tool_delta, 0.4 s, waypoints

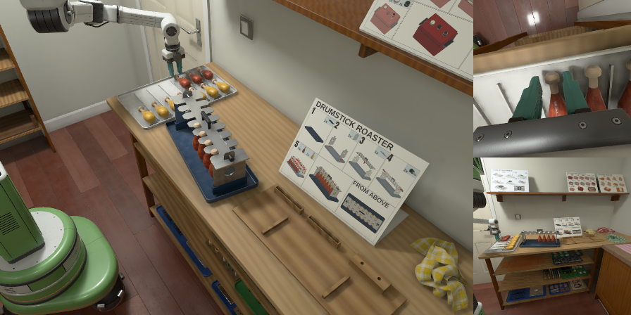R -294 962 1626, -1 100 0, 81 0 59, 33. Base. Camera 1905, 0 68 73, 100 0 0

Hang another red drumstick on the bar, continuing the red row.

R500500523500500500500 B500500500
